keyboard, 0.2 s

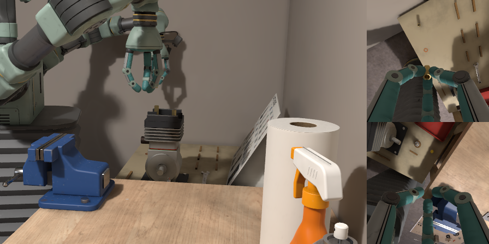R -96 145 1120, 0 100 0, -10 0 -100, 16, tips 0 -16 147, 14 9 147, -14 8 146. L -101 203 1740, 1 100 1, 100 -1 0, 7, tips 0 10 145, 11 -6 145, -10 -6 145. Base. Camera 494, 1 21 98, 100 -3 0

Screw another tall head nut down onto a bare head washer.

R> x1 L> d2 r11 s47 q14 x7 thumb 0 2 1 middle -2 -1 2
